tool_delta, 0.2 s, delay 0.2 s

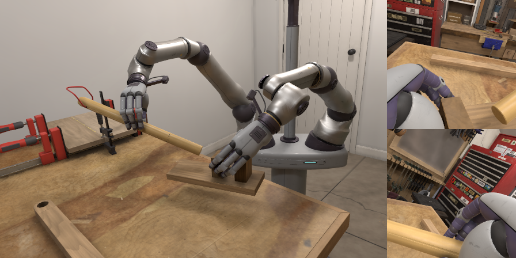R -180 267 807, 3 89 -46, -7 -45 -89, 22, tips 16 34 136, 24 73 138, 6 71 137, -13 69 134. L 44 359 718, -62 72 32, 45 -1 89, 47, tips 16 -21 137, 25 -84 138, 6 -84 138, -15 -82 134. Camera 488, -3 34 94, 100 8 0

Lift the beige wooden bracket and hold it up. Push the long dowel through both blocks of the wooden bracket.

R508477529505515527485t503527489i498480493m500492497r500500500 L505501481502500498485t503479496i499512498m500508498r500502500
